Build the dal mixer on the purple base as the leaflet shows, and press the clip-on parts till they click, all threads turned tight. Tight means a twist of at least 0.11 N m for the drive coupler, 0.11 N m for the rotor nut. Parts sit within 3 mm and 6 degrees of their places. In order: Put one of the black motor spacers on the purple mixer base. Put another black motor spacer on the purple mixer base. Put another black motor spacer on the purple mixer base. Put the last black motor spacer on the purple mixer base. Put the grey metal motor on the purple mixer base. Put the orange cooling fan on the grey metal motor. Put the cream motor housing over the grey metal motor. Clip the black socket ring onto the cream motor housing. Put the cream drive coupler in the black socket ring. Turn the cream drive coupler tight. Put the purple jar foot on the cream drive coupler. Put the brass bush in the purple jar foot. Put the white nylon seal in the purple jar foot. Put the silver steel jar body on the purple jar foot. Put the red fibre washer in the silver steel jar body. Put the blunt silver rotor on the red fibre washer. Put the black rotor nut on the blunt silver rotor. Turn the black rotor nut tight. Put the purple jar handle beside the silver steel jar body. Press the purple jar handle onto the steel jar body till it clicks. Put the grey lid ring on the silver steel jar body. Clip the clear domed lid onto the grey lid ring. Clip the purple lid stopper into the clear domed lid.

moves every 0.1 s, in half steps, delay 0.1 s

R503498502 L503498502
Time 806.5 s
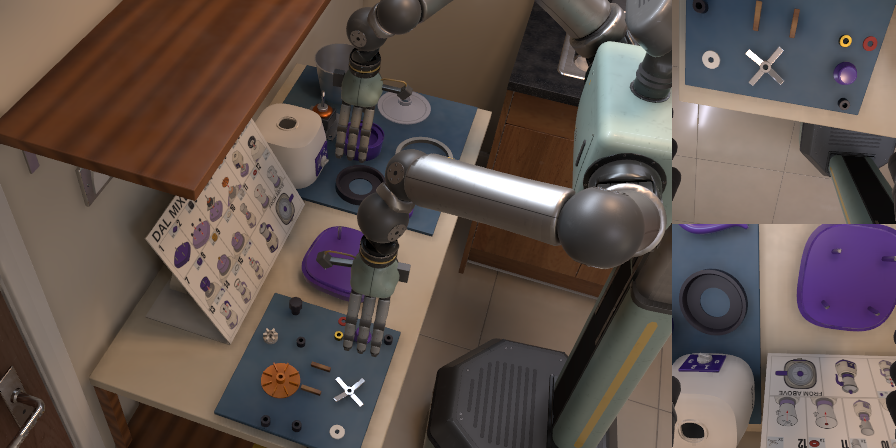C548 R524748540501600500478500402126t500425645i523574647m500574647r477574647e588665581 L527761438500600500522500598126t500576645i523426647m500426647r477426647e590665402

R503492502 L503492502
R503478502e498484496 L502478501e495482504
R504462501e498466496 L502460501e495464504
R504452501e498458496 L503450502e495454504
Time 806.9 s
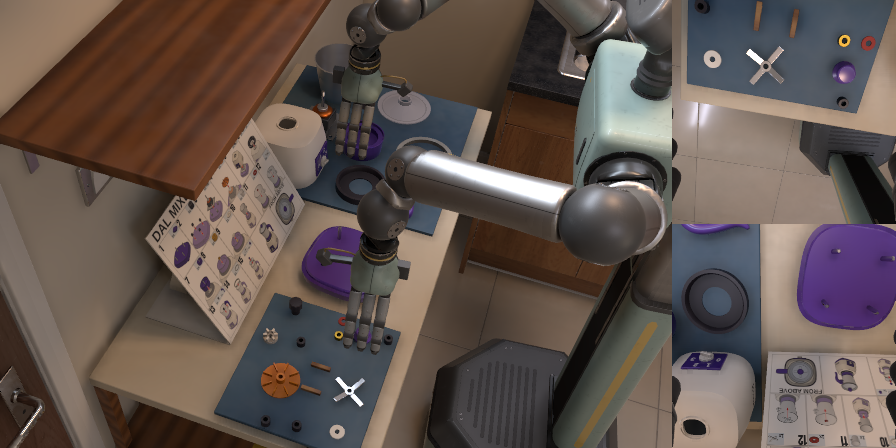C548 R524743540501600500478500402126t500425645i523574647m500574647r477574647e588661581 L527757438501600500522500598126t500576645i523426647m500426647r477426647e590661402

R506454502e497460493 L506452502e498456503
R503458502e496462495 L503458502e495458504
R502474501e494472498 L503474502e492470501
R502490501 L502488501
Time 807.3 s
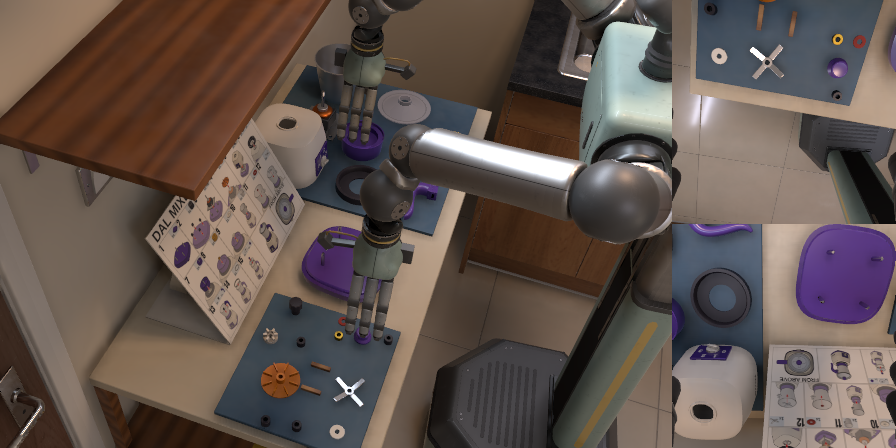C548 R524735539501600500478500402126t500425645i523574647m500574647r477574647e588652581 L528748438500600500522500598126t500576645i523426647m500426647r477426647e590652402

hold
hold
hold
hold
